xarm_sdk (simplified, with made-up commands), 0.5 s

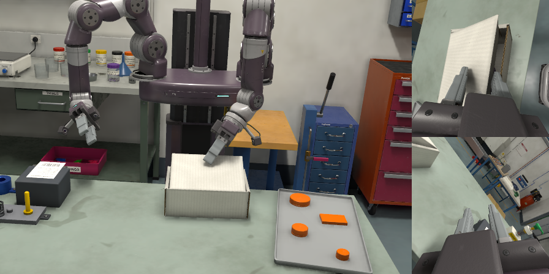R 400 -346 164, 94 26 -21, 31 -47 82, 30. L 455 9 118, 41 -54 -73, -86 3 -50, 45. Base. Camera 1756 -102 657, -94 7 -34, 6 100 5
right.set_servo_cartesian([399.7, -346.5, 163.6, 104.2, -31.8, 97.6])
right.set_gripper_position(273)
left.set_servo_cartesian([455.1, 8.5, 118.4, -145.6, -27.2, -109.3])
left.set_gripper_position(403)
base.move(0.0, 0.0, 0.0)

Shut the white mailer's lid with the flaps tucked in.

right.set_servo_cartesian([376.1, -443.7, 147.6, 103.3, -12.0, 102.3])
left.set_servo_cartesian([444.8, 7.5, 108.3, -169.7, -31.7, -97.3])
left.set_gripper_position(667)
